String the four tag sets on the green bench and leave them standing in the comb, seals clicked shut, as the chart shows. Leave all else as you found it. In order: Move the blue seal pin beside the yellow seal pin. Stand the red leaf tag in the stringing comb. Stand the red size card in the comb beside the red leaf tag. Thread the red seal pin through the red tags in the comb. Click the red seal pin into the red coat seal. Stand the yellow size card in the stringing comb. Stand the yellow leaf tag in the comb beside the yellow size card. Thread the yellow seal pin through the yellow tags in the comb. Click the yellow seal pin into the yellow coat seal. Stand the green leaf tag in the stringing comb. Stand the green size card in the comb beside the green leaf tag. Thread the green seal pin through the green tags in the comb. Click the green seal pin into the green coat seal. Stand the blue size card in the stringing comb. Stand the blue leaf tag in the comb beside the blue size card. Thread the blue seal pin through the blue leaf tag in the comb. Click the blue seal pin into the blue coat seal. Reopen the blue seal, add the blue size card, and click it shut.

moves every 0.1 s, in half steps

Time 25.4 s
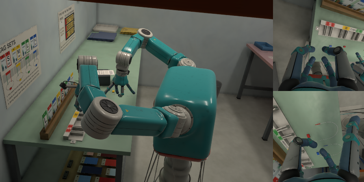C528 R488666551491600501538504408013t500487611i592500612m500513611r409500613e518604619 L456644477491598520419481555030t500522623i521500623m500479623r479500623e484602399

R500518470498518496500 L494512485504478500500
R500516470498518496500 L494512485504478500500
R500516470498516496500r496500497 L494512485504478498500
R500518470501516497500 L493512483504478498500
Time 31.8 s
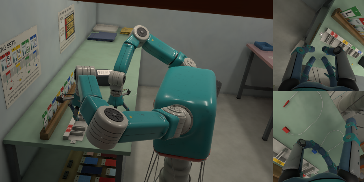C528 R487682525499600501502501400000t500494611i587500616m500506611r413500616e510592583 L453650470485596522406480526030t500522623i521500623m500479623r479500623e489605392

R448368465507468506500t500505496i496500503m500491493r505500503
R443364459509464505500i495500503 L502498499
R444364461509462505500
R456368469509462505500i499500500r504500502
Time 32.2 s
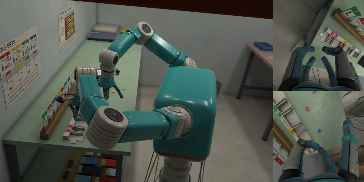C528 R475652517494600506527508404000t500494611i582500619m500506611r417500619e513586576 L453650470485596522406480526030t500522623i521500623m500479623r479500623e489605392

R473372481508464508500i499500501r504500502
R488374492508464508500i497500501r504500502
R499380503509466505500
R502400514507470506500i500500499r503500501
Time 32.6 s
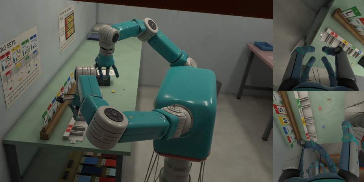C528 R471622516486599510554516417000t500494611i578500621m500506611r422500621e518579569 L453650470485596522406480526030t500522623i521500623m500479623r479500623e489605392

R505426526506474504500i498500501
R505456543503480503500i497500501r503500501
R507476553503486503500
R509490568503488503500
